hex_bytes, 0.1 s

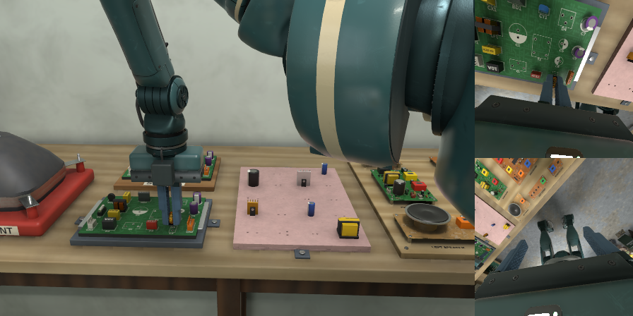R 474 0 446, 0 100 0, 83 0 -55, 110. L -113 340 602, 0 100 0, 100 0 -5, 7. Base. Camera 372, 0 36 93, 100 0 0

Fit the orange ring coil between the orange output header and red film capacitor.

800800800800800800000802803816800800800FF9800800800
